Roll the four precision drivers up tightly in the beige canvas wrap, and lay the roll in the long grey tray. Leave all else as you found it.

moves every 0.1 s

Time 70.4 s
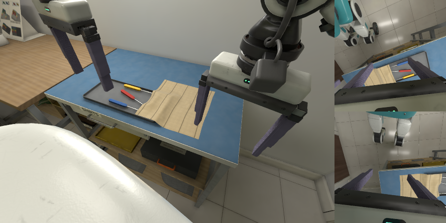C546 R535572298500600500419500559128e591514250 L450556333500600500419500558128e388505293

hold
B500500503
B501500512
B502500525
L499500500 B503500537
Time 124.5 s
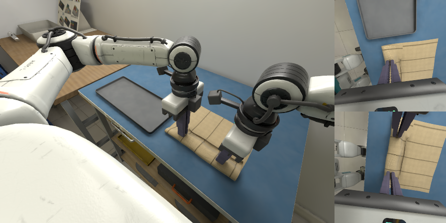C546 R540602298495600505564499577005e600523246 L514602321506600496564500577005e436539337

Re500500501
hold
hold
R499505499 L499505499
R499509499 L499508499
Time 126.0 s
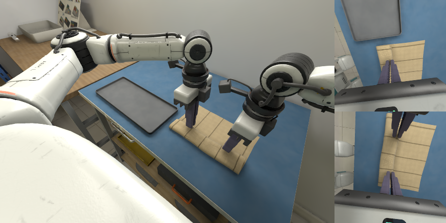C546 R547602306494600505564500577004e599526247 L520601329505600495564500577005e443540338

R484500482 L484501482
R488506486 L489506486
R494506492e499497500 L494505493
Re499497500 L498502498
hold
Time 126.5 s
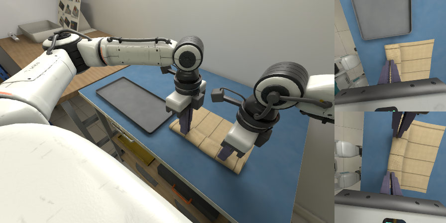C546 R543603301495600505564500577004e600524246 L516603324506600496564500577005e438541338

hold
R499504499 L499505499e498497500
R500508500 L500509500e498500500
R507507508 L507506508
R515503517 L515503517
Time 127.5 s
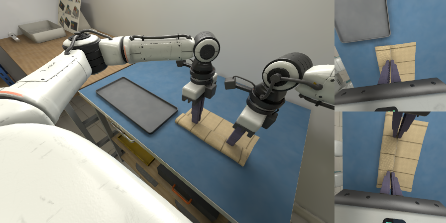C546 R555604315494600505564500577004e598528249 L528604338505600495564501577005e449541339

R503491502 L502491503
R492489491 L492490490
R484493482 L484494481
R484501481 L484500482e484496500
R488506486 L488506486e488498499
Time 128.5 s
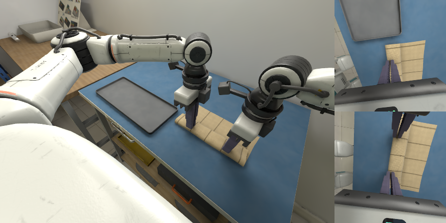C546 R548603308494600505564500577004e599525247 L522603330505600495564500577005e443540338

hold
R500504500 L500504500
R502508501 L501508501
R508506509 L507506509
R515503517 L515503518
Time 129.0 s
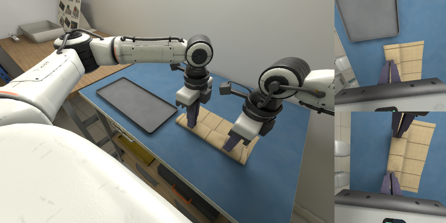C546 R551604311494600505564500577004e599526247 L524604333506600496564500577005e445541339

R520503523 L520503523
R521503524 L521502524
R520503523 L520503524
R518502520 L518502521
R511497512 L511496512
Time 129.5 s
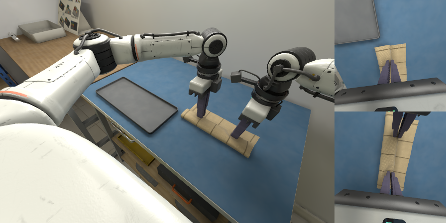C546 R560604322494600505564500577004e596529251 L534604345505600495564501577005e456541338

R503491503 L502491502
R492489491 L492490490
R484494481 L484494482e482494502
R484501482e506498495 L484501482e482497501
R488506487e503497497 L487506486
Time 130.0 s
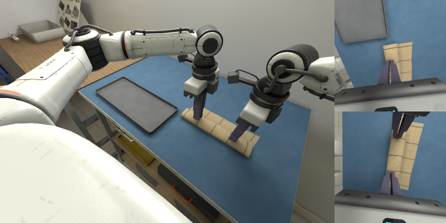C546 R555602316495600505564499577004e598527249 L529602338506600496564500577005e450539339

R494505493e502498498 L494505492
R498502497 L498502497
hold
hold
R501504501 L501504501
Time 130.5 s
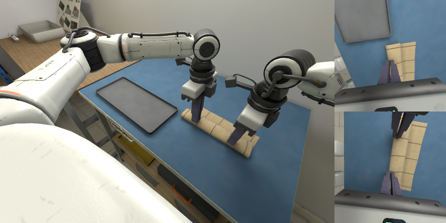C546 R554603315494600505564500577004e598527248 L527603337506600495564500577005e449540339

R503508503 L502508503
R509506510 L508506510
R515503518 L515503517
R519503523 L520503523
R521503524 L521503525
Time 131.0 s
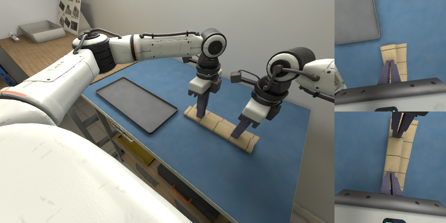C546 R561604323494600505564500577004e596529251 L534604346505600495564500577005e455541339

R520503523 L520503523
R518502520 L518502520
R511497512 L511496512
R503491502 L503491502
R492490491 L492490490
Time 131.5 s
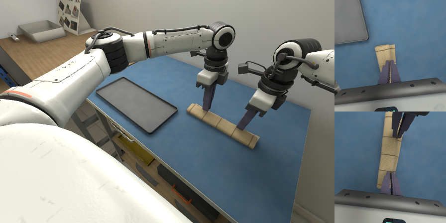C546 R566602329494600505564500577004e591531254 L540602351505600495564500577005e464540337

R484494482 L484494482
R485501482 L484501482e481497503
R489506486 L488506486e485498502
R494505493 L493505493e493502500
R498501498 L498502498
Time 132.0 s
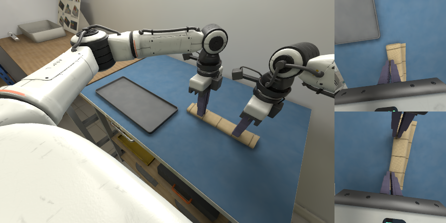C546 R560602322495600505564499577004e596529250 L533602344506600496564500577005e455540338

hold
hold
hold
hold
R501504502 L501504501
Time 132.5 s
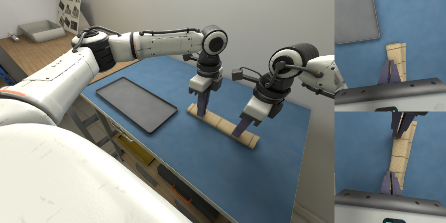C546 R560603322494600505564500577004e596529251 L533603344506600495564500577005e455540338

R504508504 L503507504
R509506510 L509506511
R514502517 L515502517
R518503521 L519502521
R520503522 L520503523
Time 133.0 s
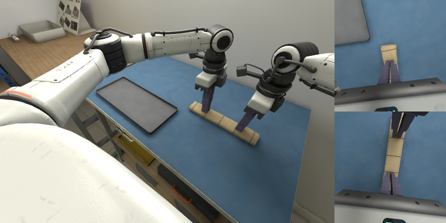C546 R567604330494600505564500577004e592531254 L540604353505600495564500577005e463541338

R519503522 L520503522
R516501519 L517502520
R510489509 L510497512
R504475498 L504492503501500500540
R501468481 L502487494501500500540
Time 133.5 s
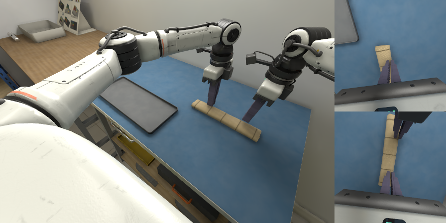C546 R572595332494600505564500577004e590528255 L546601358505600496564500577005e473539335

R501471465 L502488487501500501540
R502480454 L503494484502500502540e501494500
R502489449 L503500483503500502540e502496500
R502493447 L502502485502500502540e503498500
R501494447 L502502489502500503529e506499498
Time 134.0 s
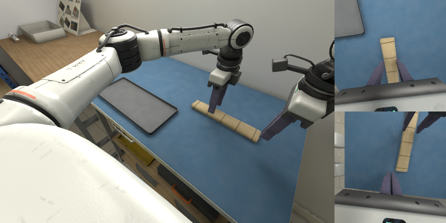C546 R574589308495600506564499577004e607522238 L547601351501600499564500577045e473538335

R501493447e523491461 L501501494e504498498
R502493446
R502493446
R502494446
R502493448
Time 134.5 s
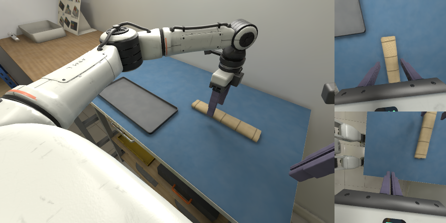C546 R575585279495600506564499577004e619519214 L548600350500600500564500577075e474537335

R501494451
R501495461
R501497472
R500499486
hold
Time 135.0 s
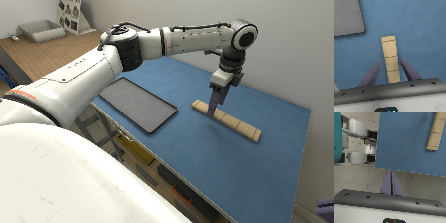C546 R575583263495600506564499577004e622519198 L548600350500600500564500577075e474537335

R500500500
hold
L500501501500500500503
L499505504
L499509506
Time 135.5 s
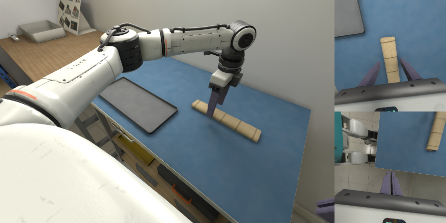C546 R575583263494600505564500577004e622519199 L547602351500600500564500577075e474538335

R500500500 L499513504
L500516501
L500514500
L500510500
L500505500
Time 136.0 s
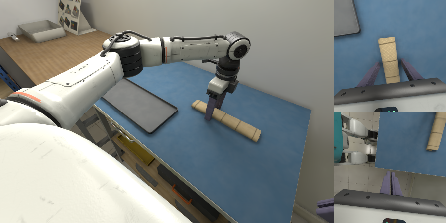C546 R575583263494600505564500577004e622519199 L547608351500600500564500577078e474541335

L500502500
hold
L500500500500500500460
L500500500500500500460
L500499500500500500460
hold
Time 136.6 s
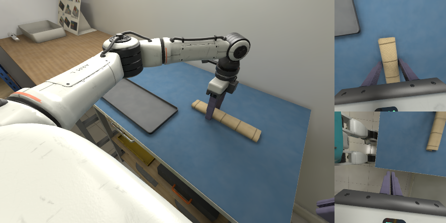C546 R575583263494600505564500577004e622519199 L547609351500600500564500577052e474541335

L500500500500500500460
L500500500500500500490
L500500500500500500490
L500500500500500500490
L500501500500500500490
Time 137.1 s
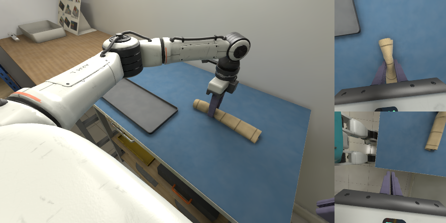C546 R575583263494600505564500577004e622519199 L547608351500600500564500577020e474541335

L500501500500500500490
L500501500500500500490
R500500500 L500501500500501500490
L500501500500501500490
L500501500500500500500
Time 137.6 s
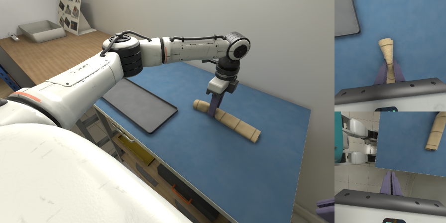C546 R575583263494600505564500577004e623519199 L547608351500600500564500577020e474541335

hold
hold
hold
hold
L500487500
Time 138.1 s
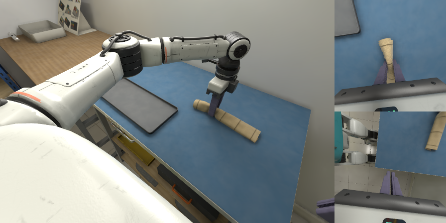C546 R575583263494600505564500577004e622519199 L547608351500600500564500577020e474541335

L499472500
L497461501
L492460503
L479470507e483484505
L467483512e468489507
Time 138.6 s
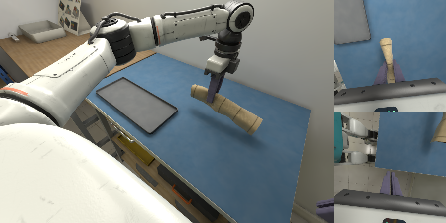C546 R575583263494600505564500577004e622520199 L540590354500600501564499577020e470533336

Re499498499 L460492514
L458498514
L459499514
L458501514
L458500515
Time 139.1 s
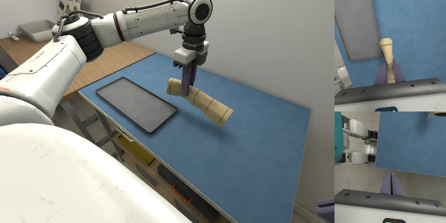C546 R575583263494600505564500577004e622518198 L517589361501600500564499577020e448533338

L458500515
L459500514
L459500514
L458500515e468498493
L458500515
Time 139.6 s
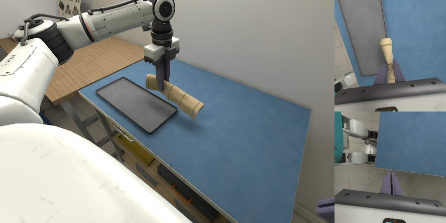C546 R575583263494600505564500577004e622519198 L494589369500600500564500577020e430534336

L459500514
L459500514
L458500515
L458500515
L459501514
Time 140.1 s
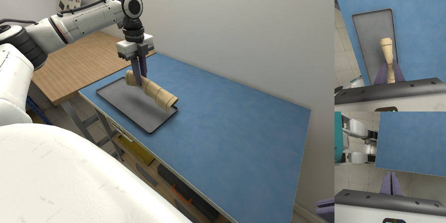C546 R575583263494600505564500577004e622519198 L471589377501600500564500577020e415535330

L460504514500501501500
L468516511
L478527507500500500500
L488528502
L494523498
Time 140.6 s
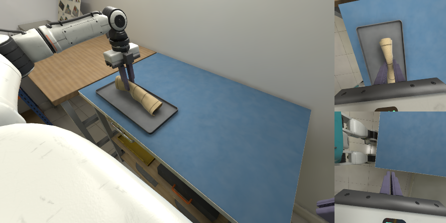C546 R575583263494600505564500577004e622519198 L458600381500600500565500576020e407538326

L495517494
L494513493
L494510492
L493508491
L496504494
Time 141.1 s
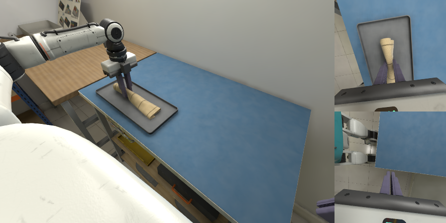C546 R575583263494600505564500577004e622519198 L454606377500600500565500576020e403540323

hold
L500500500
hold
L500500500500500500540
L500500500500500500540
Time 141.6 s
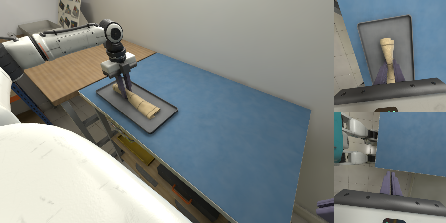C546 R575583263494600505564500577004e622519198 L454606377500600500565500576020e402540322

L500500500500500500540
L500500500500500500540
L500500500500500500522
hold
hold
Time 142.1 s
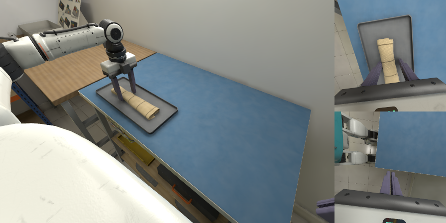C546 R575583263494600505564500577004e622518198 L454606377500600500565500576065e402540322

hold
L500498500
L500487500
L500474499
Re500500500 L500462497e500490500
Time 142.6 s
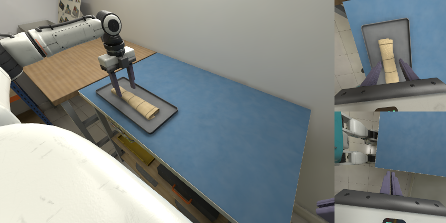C546 R575583263494600505564500577004e622519198 L454599376500600500565500576065e402539322

L500456493
L499458481
L498465469
L497475459
L498483454
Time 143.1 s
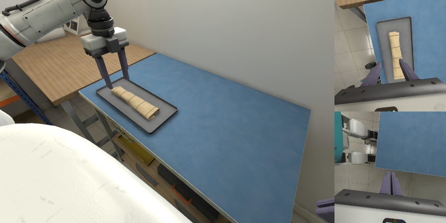C546 R575583263494600505564500577004e622519198 L453580361500600501565499576065e398535318

L498486453
L498488456
L499491464
L499494474
L499497486
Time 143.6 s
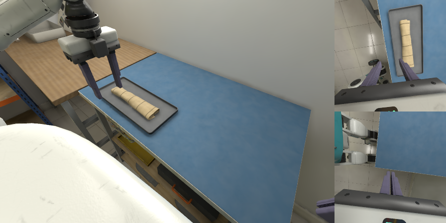C546 R575583263494600505564500577004e622519198 L453574342500600501565499576065e391536311

hold
hold
hold
hold
hold
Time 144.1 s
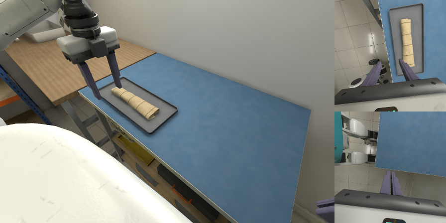C546 R575583263494600505564500577004e622519198 L453574342500600500565500576065e391536311

hold
hold
hold
hold
hold
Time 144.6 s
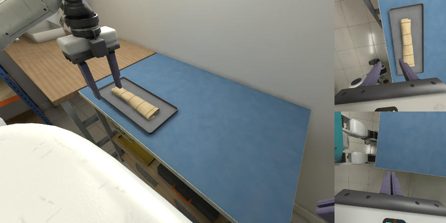C546 R575583263494600505564500577004e622519198 L453574342500600500565500576065e391536311

done
